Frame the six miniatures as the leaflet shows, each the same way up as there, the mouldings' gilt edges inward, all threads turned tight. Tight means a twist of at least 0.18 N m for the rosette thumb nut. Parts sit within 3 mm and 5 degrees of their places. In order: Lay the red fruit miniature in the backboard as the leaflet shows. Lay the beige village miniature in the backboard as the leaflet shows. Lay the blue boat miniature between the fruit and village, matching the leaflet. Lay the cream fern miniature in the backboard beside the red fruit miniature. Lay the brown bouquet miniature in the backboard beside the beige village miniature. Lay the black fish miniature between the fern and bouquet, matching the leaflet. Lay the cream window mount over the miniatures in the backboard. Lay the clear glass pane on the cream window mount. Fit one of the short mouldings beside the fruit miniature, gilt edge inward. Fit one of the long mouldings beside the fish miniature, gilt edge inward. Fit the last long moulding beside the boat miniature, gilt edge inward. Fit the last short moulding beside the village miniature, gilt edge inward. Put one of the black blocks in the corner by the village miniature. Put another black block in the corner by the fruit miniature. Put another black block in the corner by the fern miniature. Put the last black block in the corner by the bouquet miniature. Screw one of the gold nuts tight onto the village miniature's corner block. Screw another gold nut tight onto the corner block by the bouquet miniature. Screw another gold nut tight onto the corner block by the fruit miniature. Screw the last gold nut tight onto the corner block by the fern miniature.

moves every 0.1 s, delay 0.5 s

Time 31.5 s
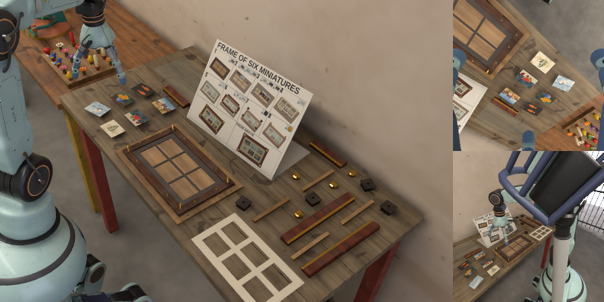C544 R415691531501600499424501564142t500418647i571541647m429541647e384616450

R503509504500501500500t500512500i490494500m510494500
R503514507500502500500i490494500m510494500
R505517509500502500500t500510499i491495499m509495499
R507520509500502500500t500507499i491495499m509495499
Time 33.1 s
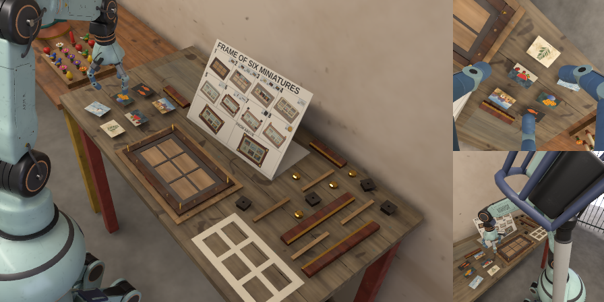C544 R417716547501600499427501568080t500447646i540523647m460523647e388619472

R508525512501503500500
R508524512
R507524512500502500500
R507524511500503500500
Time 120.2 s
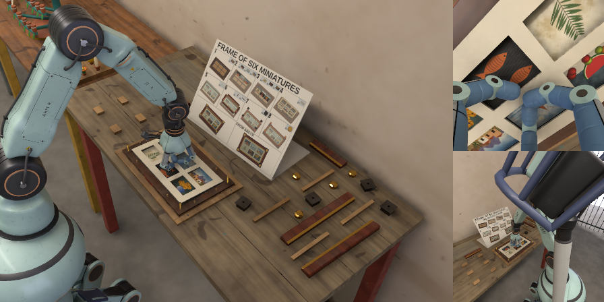C544 R464764506495600507555497584007t500481633i502501630m489508633e419633479

R500502499502500499500
R500503500
R500503500501500500500
R500503500
R500502500
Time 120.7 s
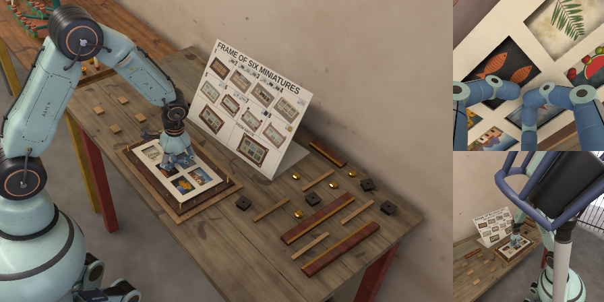C544 R464764506495600508554496584007t500481633i502501630m489508633e419633479

R500501500
R500501500
hold
Rt500504498m503494496
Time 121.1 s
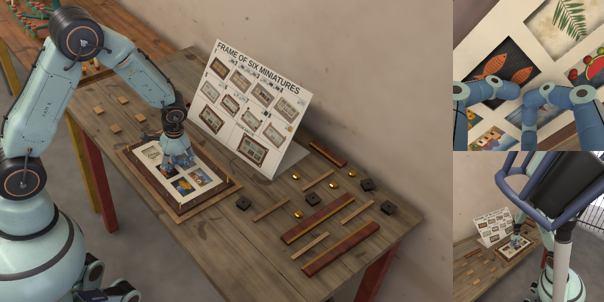C544 R464765506496599510554494584007t500481633i502501630m489508633e419633479

Ri499500500m504493496
R500499500
R500497500
R500497500
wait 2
R498498501
R496497502
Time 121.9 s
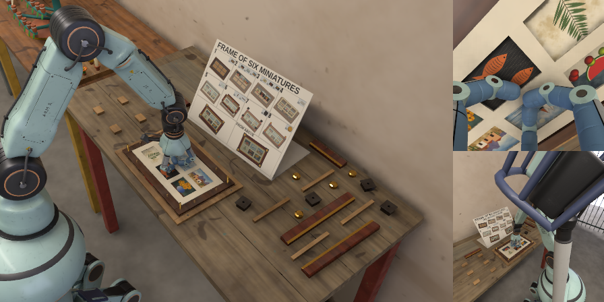C544 R464765506496599510554494584007t500481633i502501630m489508633e419633479

R496497502
R497498502
R498498501
R499499500500500501500
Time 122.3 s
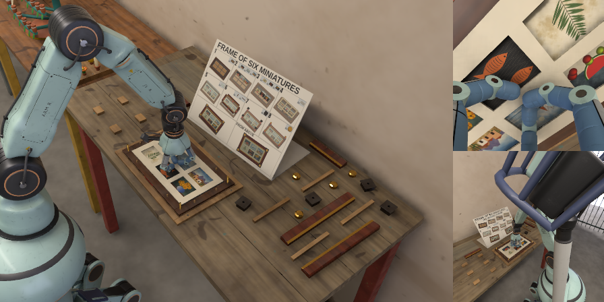C544 R464764506496599510554494584007t500481633i502501630m489508633e419633479

R500499500
hold
hold
hold
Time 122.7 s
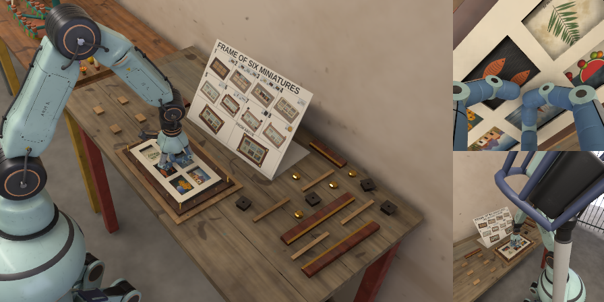C544 R463763507496599510554494584007t500481633i502501630m489508633e417632479

R500501500499501501500
R500502501
R500503501499500501500
R500504500
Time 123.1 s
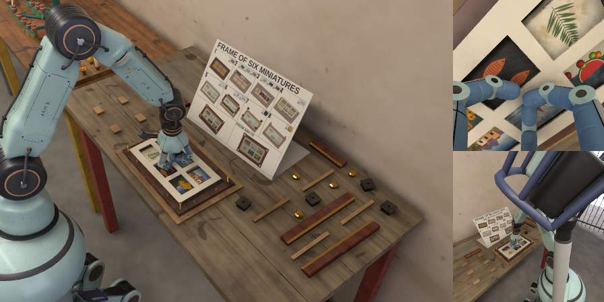C544 R463763507495599510554494584007t500481633i502501630m489508633e417632479

R500503500
R500502500
hold
hold
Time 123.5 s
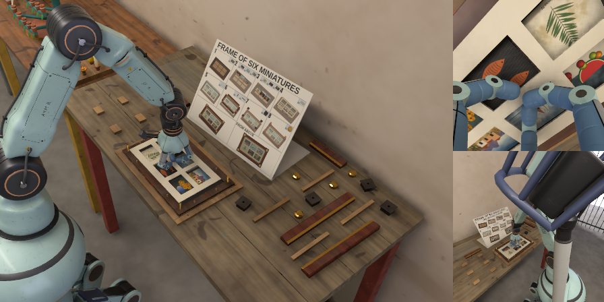C544 R463764507494599509555496583007t500481633i502501630m489508633e418632479

hold
Rt500502499m502497498
Rt500499500m501500500
Rt500498500i502501500m498501500
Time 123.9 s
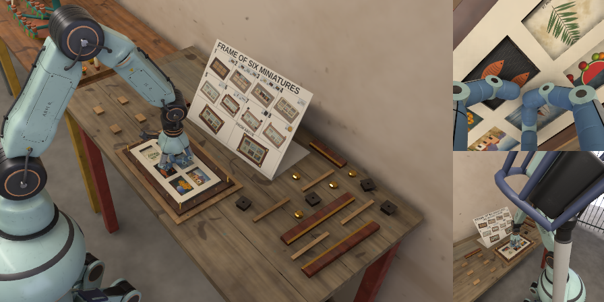C544 R463765507494599509555496583007t500481633i502501630m489508633e419633480

Rt500495500i504502500m496502500
Rt500490500i517510502m490505500
Rt500492500i519511502m489505500
Rt500497499
Rt500501499i508505501
hold
Rt500501500m500500499
hold
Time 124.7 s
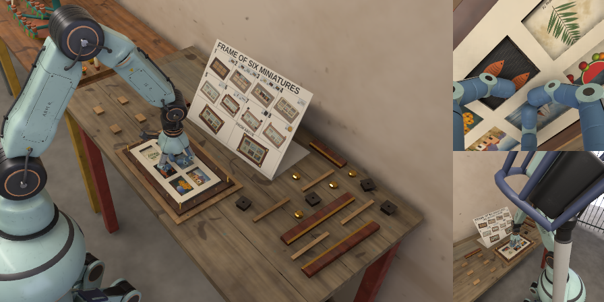C544 R463765507494599509555496583023t500474633i511506631m483511633e419633480

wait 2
R500487500
R500473500
R499470500
R500474500
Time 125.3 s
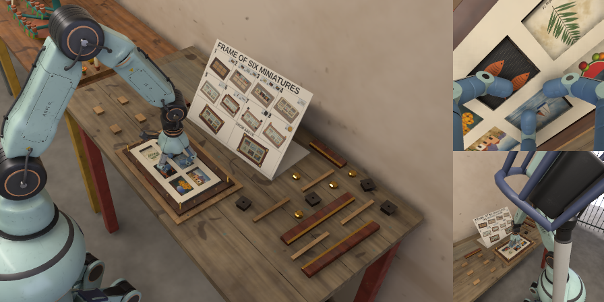C544 R463765507494599509555496583036t500473632i522513632m477513632e419633480

R501485500
hold
R500500500
hold
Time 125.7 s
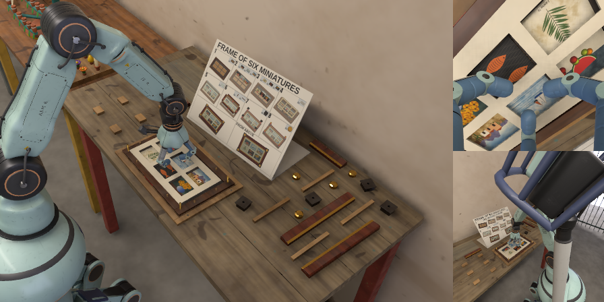C544 R463757507494599509555496583036t500473632i522513632m477513632e415631478

R500502500
R499511500500499500500
R499520500500498500500
R499523500500497500500
R499521500500497499500
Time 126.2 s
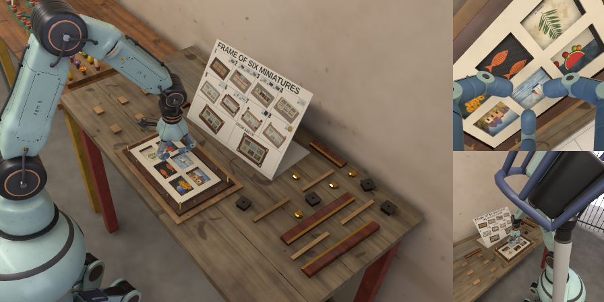C544 R463752507494599509555496583036t500473632i522513632m477513632e411628476

R499515500500498499500
R499510500
R500507500
R500505500
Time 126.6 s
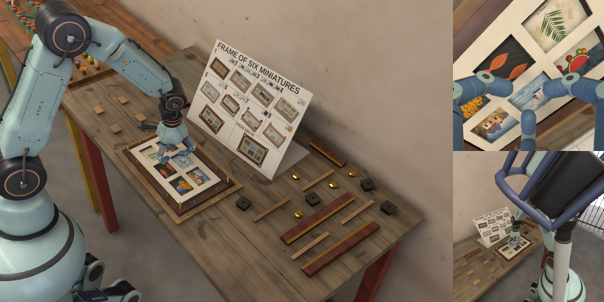C544 R462756507493599509554496584036t500473632i522513632m477513632e414630477

hold
R500501500
R500501500
hold
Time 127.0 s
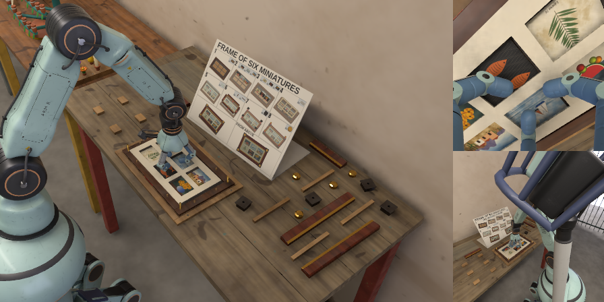C544 R462763507494599508551496586036t500473632i522513632m477513632e418632479

hold
hold
Rt500505500i496498500m504498500
hold
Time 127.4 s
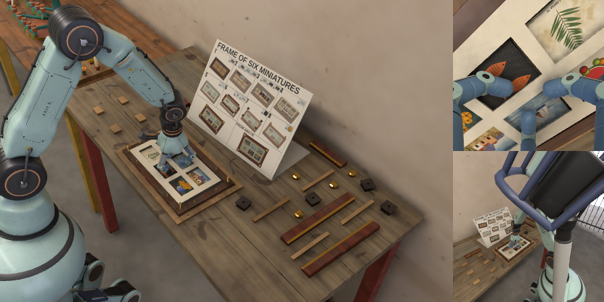C544 R462765507494599508551496586036t500473632i522513632m477513632e418633480

Rt500505500m504498500
Rt500503500i496498500m504498500
Rt500503500i496498500m504498500
Rt500503500i496498500m504497500
Rt500504500i496497500m504497500
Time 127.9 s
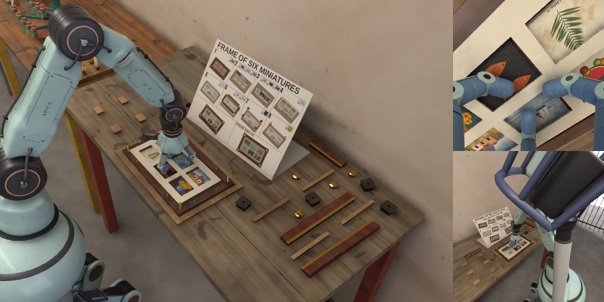C544 R462765507494599508551496586032t500476632i521512632m479512632e419633480

Rt500504500i496497500m504497500
Rt500504500i496497500m504498500
Rt500498500i496498500m499501500
Ri496498501
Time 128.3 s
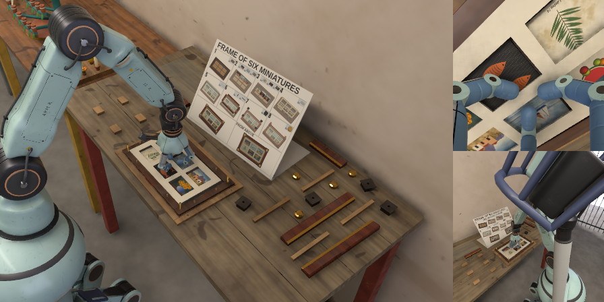C544 R462765507494599508551496586022t500480632i516510632m484510632e419633480

R500501500i496498501
Ri496498501
Ri496498500
R500502499i496498500
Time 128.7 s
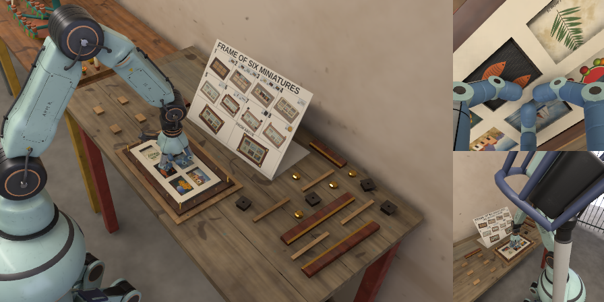C544 R462765507494599508551496586014t500484633i512507632m487508633e419633480

Rt500503499i499499499m503498499
R500501500t500505498i498498498m505497497
Rt500505498m505497497
R500500500i498499499
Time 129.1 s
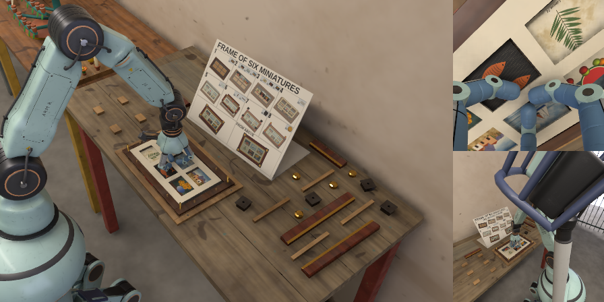C544 R462765507494599508551496586013t500481633i507504632m485509633e419633480

Rm504497498
R500501500t500503499m504496498
hold
Rt500503499
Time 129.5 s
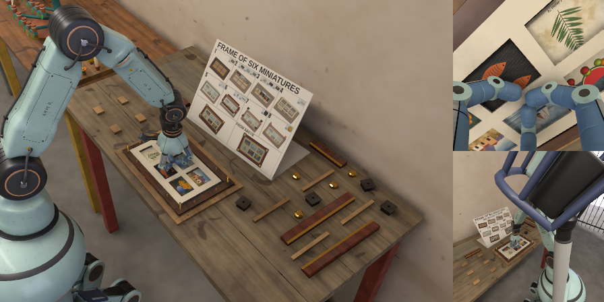C544 R462765507494599508551496586008t500484632i504502630m487508632e419633480

hold
hold
hold
hold
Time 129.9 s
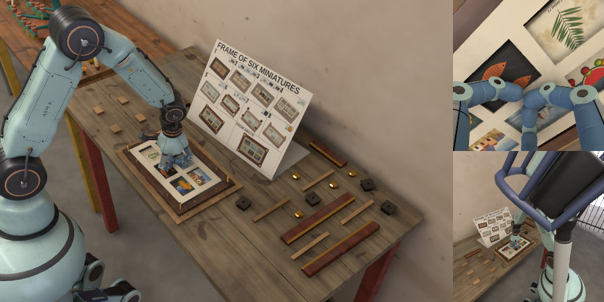C544 R462765507494599508551496586006t500484632i502501630m488508632e419633480

hold
R502500499500501499500
R503499499500502499500
R503498499499503499500
R503498499
R502499499500501499500
R501499499
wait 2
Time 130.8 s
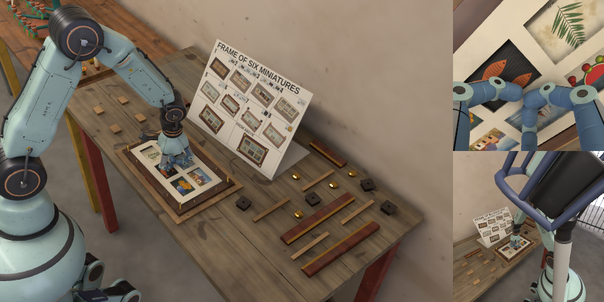C544 R463765507495600508553496585006t500484632i502501630m488508633e419633480

Rm503495497
hold
hold
R500500500499501500500
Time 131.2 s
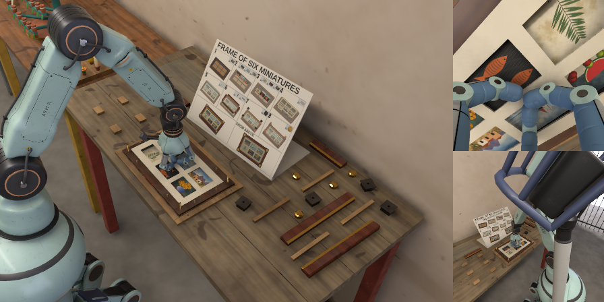C544 R464764506496600508554496584006t500484632i502501630m488509633e418633480

R501501500498501499500
R500502500498501498500
R500502500498501498500
R500502500
R500503500
R500503500
hold
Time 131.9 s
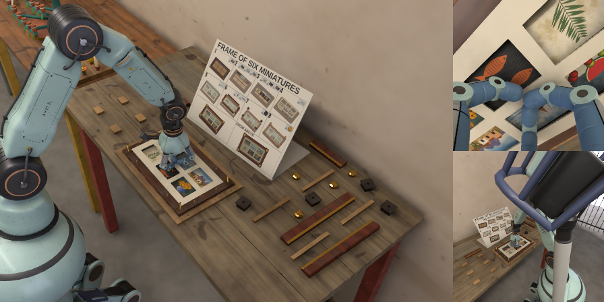C544 R464765506497600506555496584006t500484632i502501630m488508633e418633480

hold
R500500500
hold
hold
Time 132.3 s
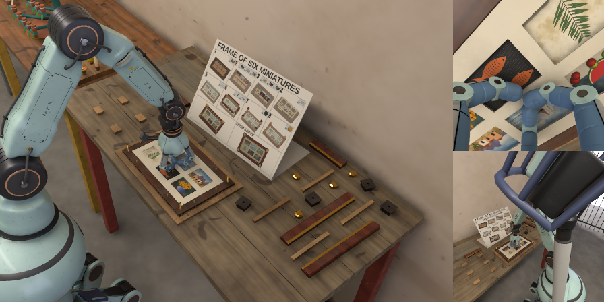C544 R464766506499600505555497583006t500484632i502501630m488508633e418633481

Rt500502499m502497498
Rt500501500m501500500
Rt500498500i502501500m498501500
Rt500495500i504502500m496502500
Rt500489500i515509501m490505499
Rt500488500i518510502m486507499
Ri515509503m490505500
